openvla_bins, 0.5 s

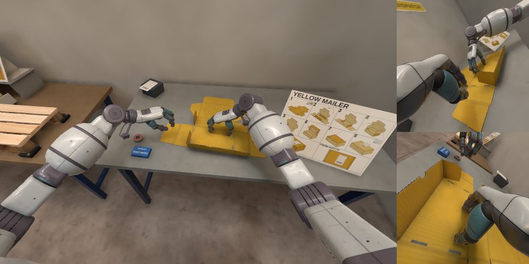R 122 0 895, 0 65 76, -95 -24 20, 76, tips 19 9 153, 28 106 154, 6 104 154. L -154 -32 802, 43 41 81, -78 62 10, 18, tips 21 -39 153, 30 -77 155, 6 -77 154. Base. Head 3 49. Camera 1498, 0 -66 -76

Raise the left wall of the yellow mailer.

128 128 128 128 128 128 155 128 128 128 128 128 128 128 128 128 89 149 182 130 134 132 37 128 128 128 128 128 128 128 128 128 128 128 128 128 128
